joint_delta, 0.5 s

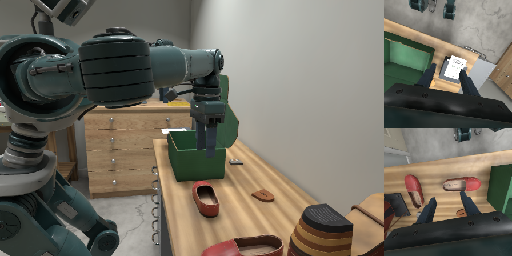R joints 103 65 -96 114 -85 95 -130, 406 -301 180, 0 -6 -100, 1 100 -6, 58. L joints 95 47 -78 111 99 -104 66, 411 186 232, 0 0 -100, 0 100 0, 56. Torso joints 367. Base. Camera 176 -849 387, 32 91 -25, 95 -32 3

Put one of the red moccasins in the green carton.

R441586462394407444322478 L558498455358504490362474 T499 B500500500
